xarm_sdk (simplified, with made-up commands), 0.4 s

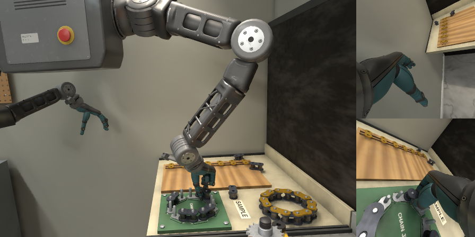R 86 -397 39, 4 -2 -100, 85 -52 5, 1, tips 15 35 123, 16 58 124, 7 45 63, -10 44 55. L 352 121 209, -1 -1 -100, -71 71 0, 96, tips 15 12 123, 21 -106 124, 4 -106 125, -13 -107 122. Base. Camera -713 -439 456, 97 14 -18, 14 -99 -5
right.set_servo_cartesian([86.3, -396.6, 38.8, 177.3, -0.2, 58.3])
right.set_gripper_position(12)
right.move_thumb(15.3, 35.2, 123.4)
right.move_index(15.9, 58.4, 124.2)
right.move_middle(6.7, 44.7, 63.1)
right.move_ring(-10.0, 43.6, 55.4)
left.set_servo_cartesian([352.0, 121.0, 208.8, -179.9, -0.6, -134.9])
left.set_gripper_position(850)
left.move_thumb(15.1, 12.0, 123.1)
left.move_index(21.1, -105.7, 124.2)
left.move_middle(4.0, -106.2, 125.3)
left.move_ring(-12.5, -106.9, 121.5)
base.move(0.0, 0.0, 0.0)

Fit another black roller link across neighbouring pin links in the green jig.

right.set_servo_cartesian([86.7, -397.5, 32.8, 177.3, -0.2, 58.3])
right.set_gripper_position(9)
right.move_thumb(15.3, 34.1, 123.4)
right.move_index(15.9, 59.4, 124.2)
right.move_middle(6.6, 44.6, 63.4)
right.move_ring(-9.9, 43.6, 55.3)
left.set_servo_cartesian([352.3, 121.0, 209.0, -179.9, -0.6, -134.9])
left.move_thumb(15.0, 12.0, 123.1)
left.move_index(21.1, -105.6, 124.2)
left.move_ring(-12.6, -106.9, 121.5)
base.move(0.0, -0.1, 0.0)
